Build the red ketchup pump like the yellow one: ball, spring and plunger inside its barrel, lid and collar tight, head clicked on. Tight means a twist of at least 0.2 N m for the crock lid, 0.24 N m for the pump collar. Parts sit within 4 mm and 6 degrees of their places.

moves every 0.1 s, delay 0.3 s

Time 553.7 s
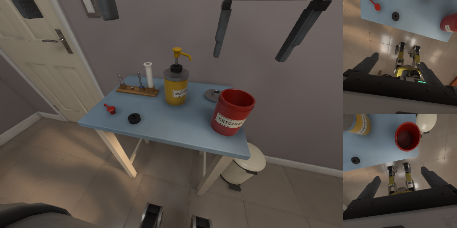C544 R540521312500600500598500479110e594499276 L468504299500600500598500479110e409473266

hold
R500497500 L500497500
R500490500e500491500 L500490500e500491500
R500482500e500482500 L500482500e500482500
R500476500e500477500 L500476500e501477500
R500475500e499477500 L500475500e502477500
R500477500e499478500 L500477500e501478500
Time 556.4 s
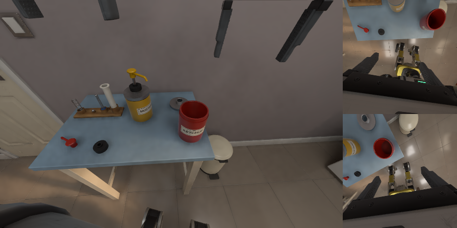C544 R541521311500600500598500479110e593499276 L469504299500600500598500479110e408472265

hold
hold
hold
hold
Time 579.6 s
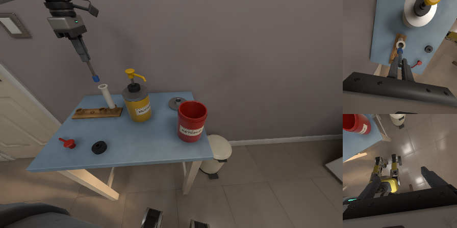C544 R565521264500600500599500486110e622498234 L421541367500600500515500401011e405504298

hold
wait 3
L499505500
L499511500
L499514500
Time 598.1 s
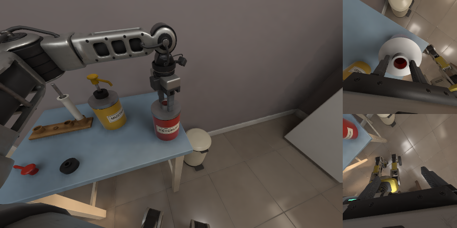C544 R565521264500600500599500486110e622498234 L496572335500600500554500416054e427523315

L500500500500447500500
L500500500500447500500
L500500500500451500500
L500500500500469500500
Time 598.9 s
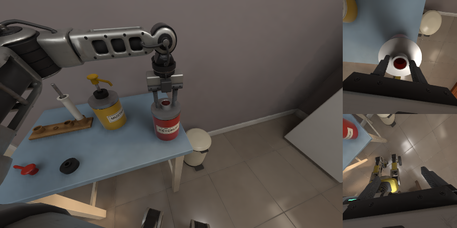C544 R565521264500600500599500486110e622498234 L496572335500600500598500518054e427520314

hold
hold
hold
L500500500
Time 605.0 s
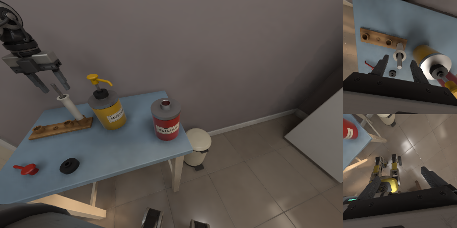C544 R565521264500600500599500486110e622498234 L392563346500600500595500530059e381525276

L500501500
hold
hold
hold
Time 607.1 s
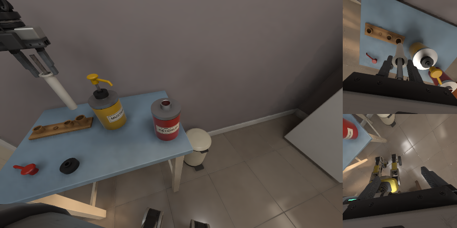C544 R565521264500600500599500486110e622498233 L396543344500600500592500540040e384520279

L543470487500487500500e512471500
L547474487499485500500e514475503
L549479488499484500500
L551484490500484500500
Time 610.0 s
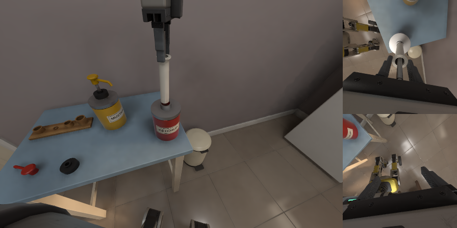C544 R565521264500600500599500486110e622498234 L496529335500600500521500598040e435481297

L500533500e494510506
L500537500499500498500e494511508
L500539500
L500539500
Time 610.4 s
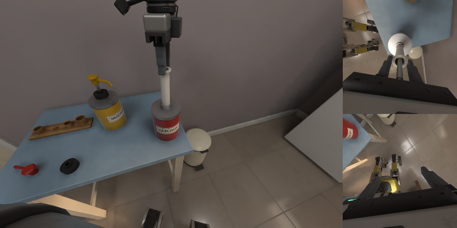C544 R565521264500600500599500486110e622498233 L497539335501600500521500598040e434483298

L500539499
L500537500
L500530500
L500520500
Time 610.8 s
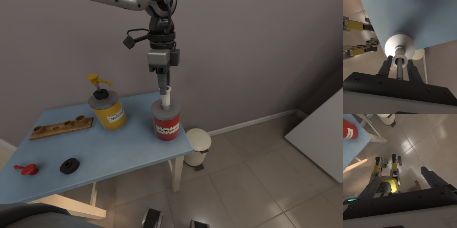C544 R565521264500600500599500486110e622499233 L497556335502600499521500598040e432488302

L500510499
hold
hold
hold
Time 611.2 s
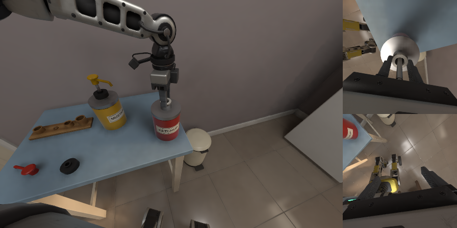C544 R565521264500600500599500486110e622499233 L497568335502600499521500598040e433493305

L500500500500500500534
hold
hold
hold
hold
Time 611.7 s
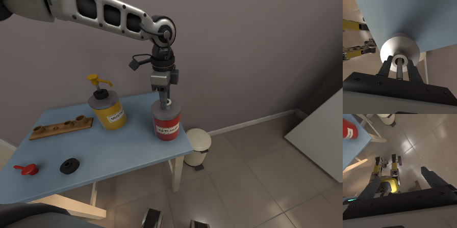C544 R565521264500600500599500486110e622498233 L497568335502600500521500598044e433493305

hold
L500489500e501494496
L500477500e500489493
L501465500e499487491
L499459500500497500500e498486489
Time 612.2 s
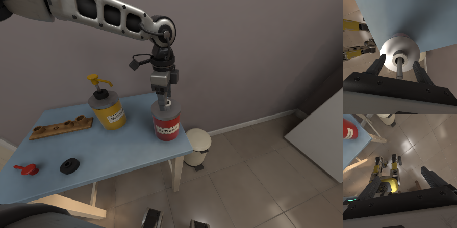C544 R565521264500600500599500486110e622498233 L497568334502600499521500598074e433493305

L492464500500481501500
L484474500500463501500
L480485500500452501500e486491488
L479493499500449501500e485496491
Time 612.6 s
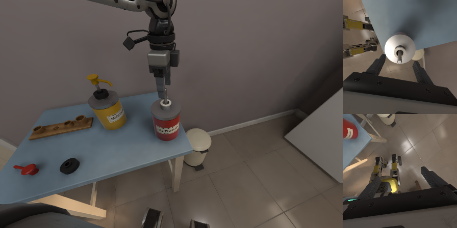C544 R565521264500600500599500486110e622498233 L496552335503600500516500599074e432488302

L480497500500448501500e484501494
L481499500499448500500e483505497
L480500499499448500500e482507498
L479502499499448501500e482507497
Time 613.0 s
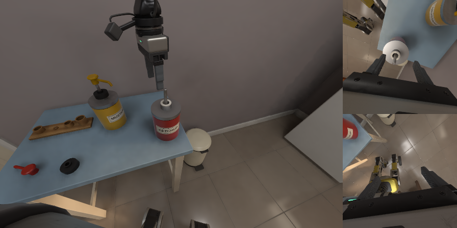C544 R565521264500600500599500486110e622498233 L488547334501600501449500586074e427483296

L478504499500451501500e480510498
L478506499500457500500e480511498
L486506500499473500500e486510499
L494504500499489500500e495507502
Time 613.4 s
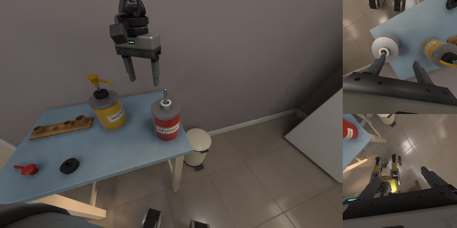C544 R565521264500600500599500486110e622498234 L479547334500600500403500526074e419486295

Le499504502
hold
L500500500500500500500
hold
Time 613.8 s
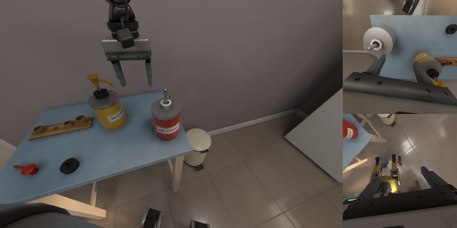C544 R565521264500600500599500486110e622498233 L474549334500600500400500492074e413490295

hold
B500500504
B500500515
B500500531
B500500547
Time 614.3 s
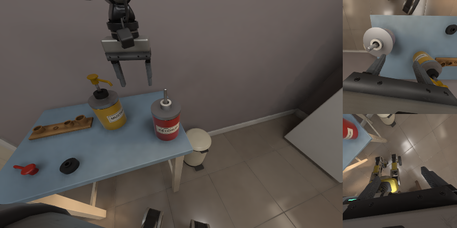C544 R565521264500600500599500486110e622498233 L474549334500600500400500492074e413490295

R499500501 L499500500 B500500559
L499500500 B500500566
L499500500 B500500570
B500500569
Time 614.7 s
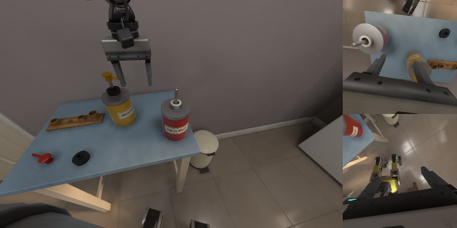C544 R565521264500600500599500486110e622498231 L474549334500600500400500492074e415490297

B500500563
B500500554
B500500541
B500500526
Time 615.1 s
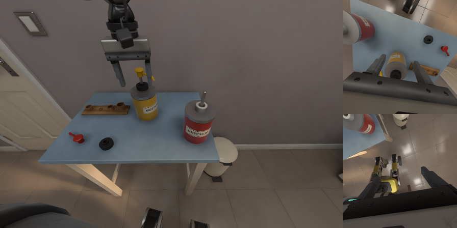C544 R565521265500600499599500486110e622498231 L474549334500600500400500492074e415490297

L501500500
R501500499 L502500500
hold
hold
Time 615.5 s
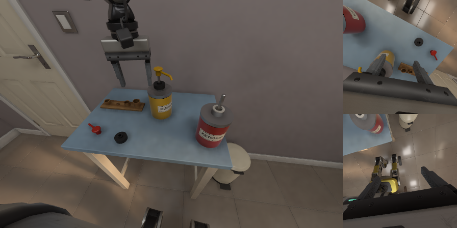C544 R565521264500600499599500486110e622498233 L474549334501600500400501492074e413490295

hold
L492500497500499500500
L484502494500497500500
L475514492500495500500
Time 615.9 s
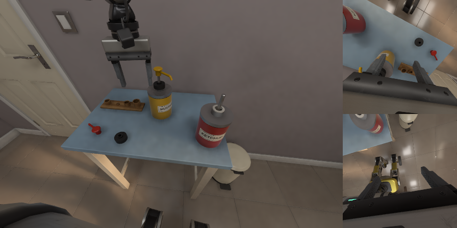C544 R565521264500600500599500486110e622498234 L474549334500600500400500492074e413490295

L470527490500494500500e469523492
L469535489500492500500e467530492
L470538489500490500500e470534492
L473541490500489500500e474536492
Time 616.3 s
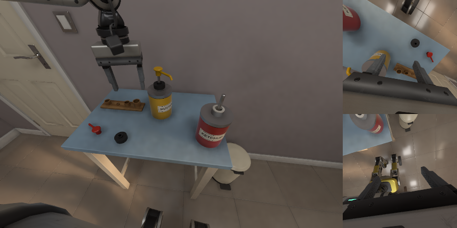C544 R565521264500600500599500486110e622498234 L466553331500600500401500487074e407492292

L475542492500489500500e477535491
L478544493500489501500e483529492
L482545493500489501500e486528493
L486547495500491500500e491526496
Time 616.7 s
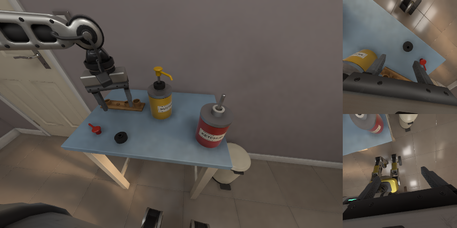C544 R565521264500600500599500486110e622498234 L454570327501600500404501472074e394507289

L489546496500492500500e493524497
L493539497500494500500
L497530499500496500500
L499517500
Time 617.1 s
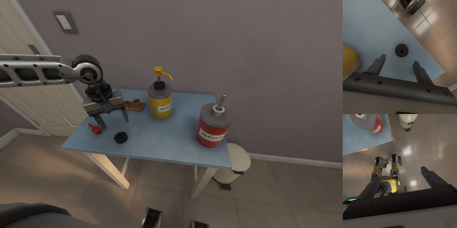C544 R565521264500600500599500486110e622498234 L446590325500600500409500458074e388519286

L500506500
L500501500
hold
hold
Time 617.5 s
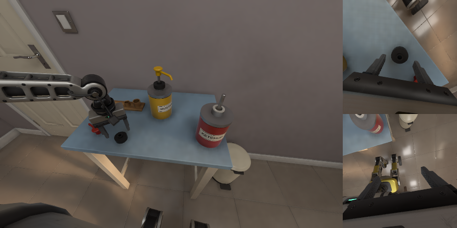C544 R565521264500600500599500486110e622498234 L445600324500600500411500454074e387524286

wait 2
L500508500
L500517500
L500521500
L500520500e502510504
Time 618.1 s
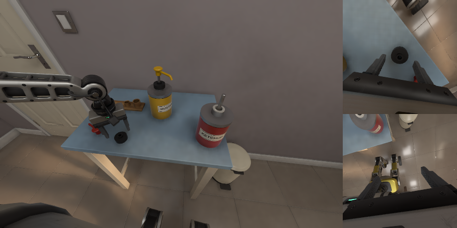C544 R565521264500600500599500486110e622498234 L445601324500600500411500454074e387524286

L500514500e502509503
L500506500e501505501
hold
hold
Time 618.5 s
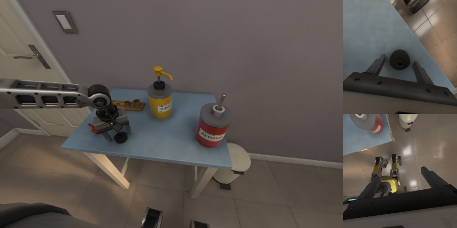C544 R565521264500600500599500486110e622498234 L445610324500600499411500454074e388527288

L500500500
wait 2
L500500500500500500465
hold
L501500500
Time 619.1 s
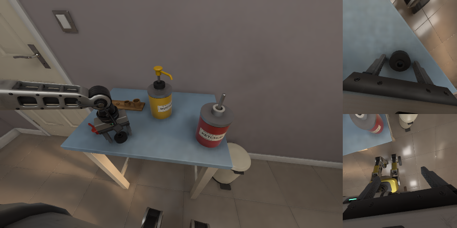C544 R565520264500600500599500486110e622498234 L445610324500600500411500454074e388528288

hold
hold
hold
L500489500500499500500
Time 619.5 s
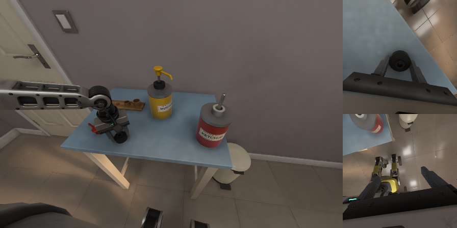C544 R565520264500600500599500486110e622498234 L445610324500600500411500454053e388528289

L502476500500497500500
L509463500500495500500
L516456500500494500500
L523455500500493500500
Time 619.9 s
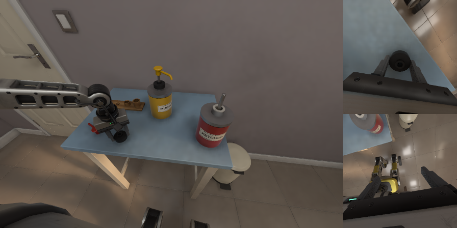C544 R565520264500600500599500486110e622498234 L446607324500600500412500453053e388528288

L529457501500492500500e516479516
L534460501499491500500
L538463501499490500500
L541467501500488500500
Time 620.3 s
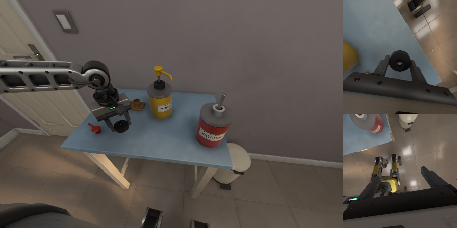C544 R565520264500600500599500486110e622498234 L453588324500600500417501445053e390523289

L542469501500488500500
L544471501500487500500
L545473501500486500500e540477517
L547475501500486500500e542477514
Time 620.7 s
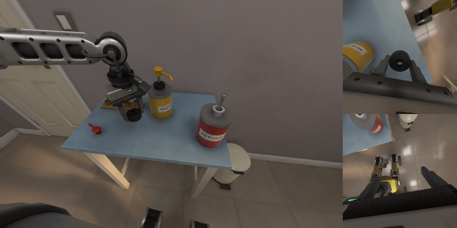C544 R565521264500600500599500486110e622498234 L470573325500600500427500432053e401514298

L548476501500487499500
L548478501500487499500
L548479501501487500500
L549481501501488500500
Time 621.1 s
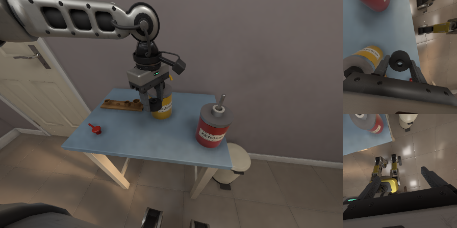C544 R565521264500600500599500486110e622498234 L490562325499600500442499418053e418504306

L550483501500489499500
L550485501500490499500
L551486501500491500500
L552488501500492500500
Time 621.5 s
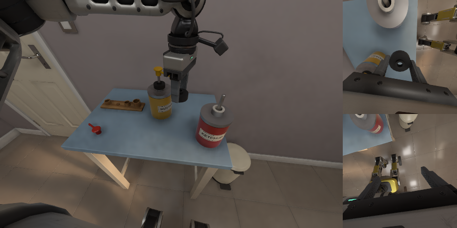C544 R565521264500600500599500486110e622498234 L511553325500600500458500409053e438498309

L550492501501493500500
L541498501501494499500
L529504501501496499500
L515506502
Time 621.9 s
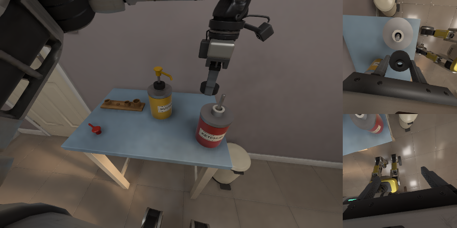C544 R565521264500600500599500486110e622498234 L533547325499600499471499404053e461496308

hold
hold
L499501500
hold
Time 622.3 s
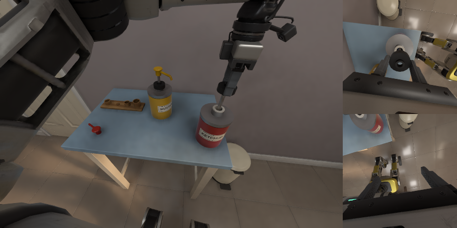C544 R565521264500600500599500486110e622498234 L544548326500600500476500403053e475498304

hold
hold
L500509500
L500518500
L500519500
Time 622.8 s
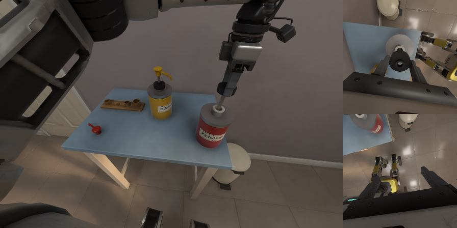C544 R565521264500600500599500486110e622498234 L544549326500600500475500403053e475499305

L499515500
L500518501
L500523501
L500524500
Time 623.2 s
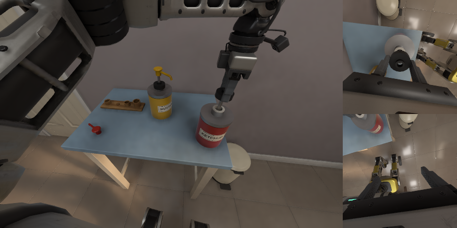C544 R565521264500600500599500486110e622498233 L544554326500600500475500403053e474501306

L500522500
L500517500
L500512500
L500506500
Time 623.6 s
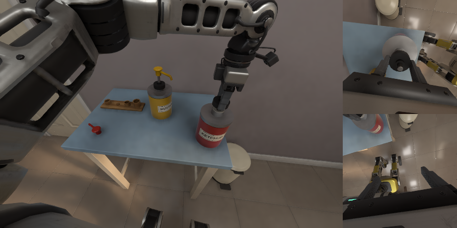C544 R565521264500600500599500486110e622498234 L543563326500600500475500403053e473504308

hold
hold
L500503500500522500500
L500503500500544500500
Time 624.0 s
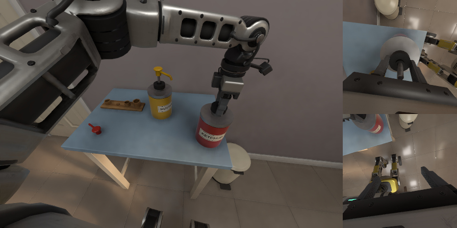C544 R565521264500600500599500486110e622498234 L544568326500600500476500403053e474507309

L500503500500553500500
L500503500500554500500
L500503500500555500500
L500503500500555500500
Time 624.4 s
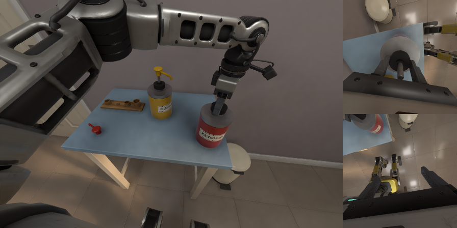C544 R565521264500600500599500486110e622498234 L544568326500600500439500421053e473508309

L500503500500554500500
L500503500500554500500
L500503500500555500500
L500502500500555500500
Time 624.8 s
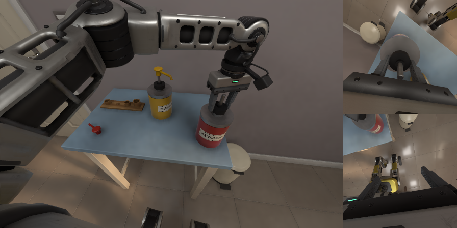C544 R565521264500600500599500486110e622498234 L544568326500600500401500488053e473511310

L500502500500554500500
L500502500500554500500
L500502500500554500500
L500502500500554500500
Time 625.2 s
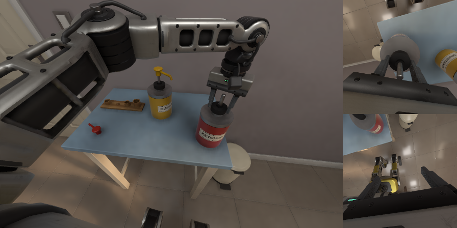C544 R565521264500600500599500486110e622498234 L544568326500600500422500563053e473514311

L500502500500555500500
L500502500500555500500
L500502500500554500500
L500501500500554500500
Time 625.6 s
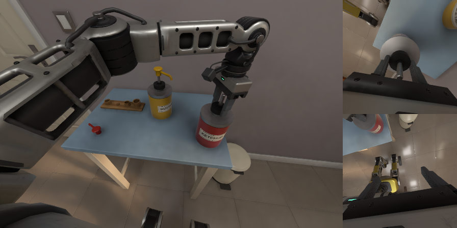C544 R565521264500600500599500486110e622498234 L544568326500600500491500600053e473516312

L500501500500554500500
L500501500500555500500
L500501500500555500500
L500501500500554500500
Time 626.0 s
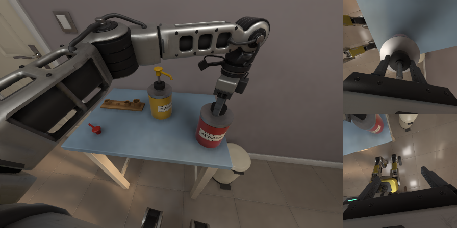C544 R565521264500600500599500486110e622498234 L544568326500600500565500576053e473518312

L500501500500554500500
L500501500500554500500
L500501500500554500500
L500500500500554500500
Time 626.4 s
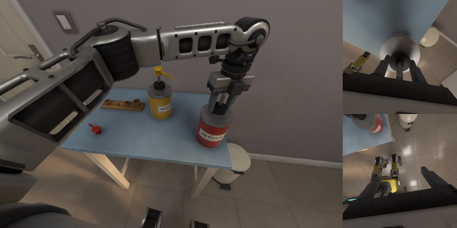C544 R565521264500600500599500486110e622498234 L544569326500600500600500507053e473519312

L500500500500554500500
L500500500500550500500
L500500500500532500500
hold
